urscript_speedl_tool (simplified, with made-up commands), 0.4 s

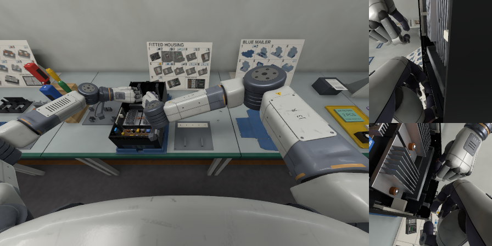R -124 447 440, 33 59 74, -91 0 41, 9, tips 17 30 107, 18 64 108, 6 44 74, -10 40 66, -21 39 60. L -248 479 517, 31 60 74, -95 13 29, 0, tips 17 -36 107, 19 -54 108, 7 -43 68, -10 -41 60, -21 -40 54. Base. Head 0 54. Camera 610, 0 81 58, 100 0 0

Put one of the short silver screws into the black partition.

right: speedl(in_tool([0.000, 0.000, 0.000, 0.00, 0.00, 0.00]), a=5)
right: rq_move(230)
right: set_thumb([0.000, 0.000, 0.000])
right: set_index([0.000, 0.000, 0.000])
right: set_middle([0.000, 0.000, 0.000])
right: set_ring([0.000, 0.000, 0.000])
right: set_little([0.000, 0.000, 0.000])
left: speedl(in_tool([-0.003, 0.002, 0.003, 0.00, 0.00, 0.00]), a=5)
left: rq_move(254)
left: set_thumb([0.000, 0.000, 0.000])
left: set_index([0.000, 0.000, 0.000])
left: set_middle([0.000, 0.000, 0.000])
left: set_ring([0.000, 0.000, 0.000])
left: set_little([0.000, 0.000, 0.000])
set_base([0.000, 0.000, 0.000])
set_head([0.00, 0.00])
